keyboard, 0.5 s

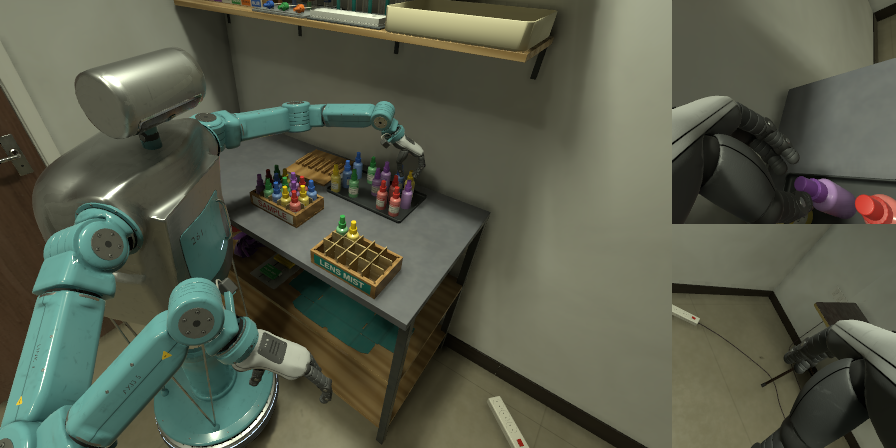R -70 564 285, 0 100 0, 99 0 -14, 96, tips 15 -12 123, 21 106 124, 4 106 125. L 253 604 1038, 0 100 0, -100 0 -4, 28, tips 15 -26 124, 24 -68 126, 7 -68 126. Base. Camera 752, 1 62 78, 100 -1 0

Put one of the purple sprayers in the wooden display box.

L> d5 f12 w6 x1
